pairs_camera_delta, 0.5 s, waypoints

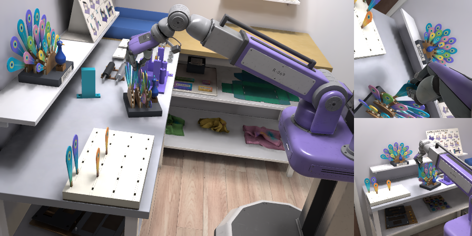R -138 -177 1291, -20 59 78, -96 4 -28, 0, tips 15 41 122, 24 53 121, 5 54 123, -8 29 64, -17 31 56. Base. Camera 698, 11 -85 -51

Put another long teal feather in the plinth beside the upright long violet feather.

position x=-1 y=+4 z=+6 rotation rx=-0.1 ry=+0.4 rz=+0.1 grip=+1 thumb thumb_x=+2 thumb_y=+15 thumb_z=-6 index index_x=-2 index_y=-6 index_z=-2 middle middle_x=+0 middle_y=-6 middle_z=-3 ring ring_x=-1 ring_y=+0 ring_z=-1 little little_x=+1 little_y=+0 little_z=+1 | base forward=+1 left=-1 turn_left=+0.0
